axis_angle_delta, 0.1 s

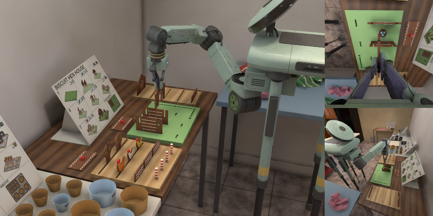R 603 61 219, 1 -18 -98, 100 3 1, 6. Base. Camera 57 1610 926, 29 -85 -45, -95 -33 1

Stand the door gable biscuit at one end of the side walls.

position: -2.1 4.3 -0.3; rotation: 0.86 0.50 -0.06 0.3; gripper: 0.8
base: 0.0 0.0 0.0
